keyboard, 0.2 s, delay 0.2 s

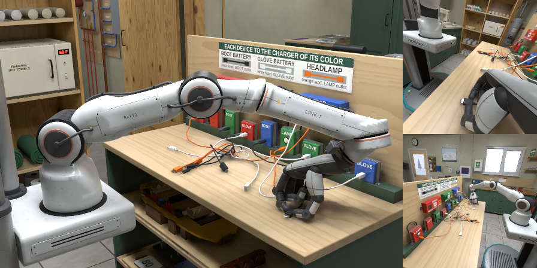R 218 573 1106, -31 93 -22, -62 -1 79, 4, tips 26 47 153, 26 82 156, 9 62 97, -14 57 86, -30 57 78. Base. Camera 570, -1 30 95, 100 2 0

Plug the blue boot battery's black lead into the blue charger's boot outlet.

> r11 x4 thumb 1 11 -6 index 2 -11 -7 middle 0 1 -2 ring 0 0 -1 little -1 1 -1
